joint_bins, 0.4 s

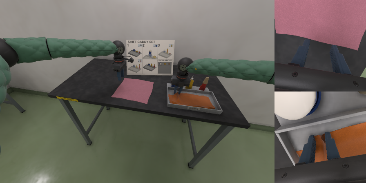R joints 97 52 -105 108 -90 80 -115, 748 -261 22, 0 0 -100, -16 -99 0, 21. L joints 102 37 -105 96 98 -81 -47, 826 147 90, 0 0 -100, -97 24 0, 43. Torso joints 594. Base. Camera 148 2 514, 77 3 -64, 3 -100 0

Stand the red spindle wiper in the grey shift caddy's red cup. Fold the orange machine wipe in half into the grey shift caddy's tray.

128 128 128 128 128 128 128 21 128 128 128 128 128 128 128 101 128 128 128 128
